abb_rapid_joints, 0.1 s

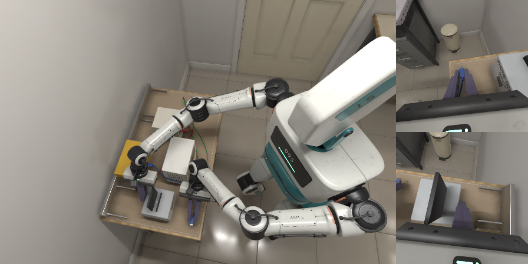R joints 75 22 -72 46 -95 68 -37, 683 -158 72, 24 34 -91, 83 -56 1, 0. L joints 79 -16 -108 59 -121 101 135, 514 1 42, 37 54 -75, 83 -56 1, 16. Torso joints 326. Camera 507 182 1142, -14 -45 -88, -93 38 -4
T_ROB_R: MoveAbsJ [74.8,22.2,-71.7,46.5,-94.8,68.4,-37.1], vmax, fine, tool0;
T_ROB_R: g_MoveTo 0.0;
T_ROB_L: MoveAbsJ [79.3,-16.4,-108.0,59.0,-120.6,101.1,135.4], vmax, fine, tool0;
T_ROB_L: g_MoveTo 15.8;
Set_torso [326.0];

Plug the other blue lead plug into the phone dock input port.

T_ROB_R: MoveAbsJ [74.7,22.2,-71.7,46.7,-94.5,68.7,-37.1], vmax, fine, tool0;
T_ROB_L: MoveAbsJ [79.3,-16.3,-108.0,59.2,-120.6,101.1,135.5], vmax, fine, tool0;
T_ROB_L: g_MoveTo 8.8;
